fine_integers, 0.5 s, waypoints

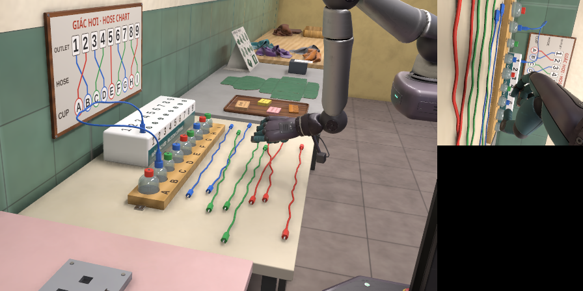R 515 62 91, 56 -63 -54, 79 60 11, 15, tips 17 26 107, 17 68 108, 6 44 74, -10 40 66, -22 39 59. Base. Camera 368 1385 566, 19 -92 -35, -97 -23 6
51512,6170,9061,10215,19154,-4163,1458,1708,2619,10651,1715,6780,10751,640,4373,7380,-984,3976,6610,-2151,3898,5905,0,0,0

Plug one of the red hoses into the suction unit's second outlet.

41858,-12675,7702,16308,17628,-7128,1461,1641,2589,10653,1673,6811,10737,641,4371,7365,-986,3986,6563,-2127,3898,5829,4,13,1
